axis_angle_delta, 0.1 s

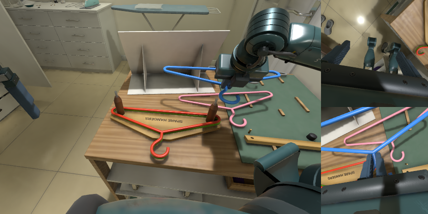R 370 -380 169, 42 -29 -86, -56 -83 1, 8. L 380 165 239, 0 0 -100, 0 -100 0, 110. Base. Head -24 43. Camera 105 -34 432, 67 -30 -68, -41 -91 0

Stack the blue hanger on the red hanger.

right position: 1.1 5.5 -0.1; rotation: 0.86 -0.38 0.34 0.3; gripper: 0.0
left position: 0.0 0.0 0.0; rotation: -0.93 0.35 -0.09 0.1
base: 0.0 0.0 0.0
head: 0.1 0.0
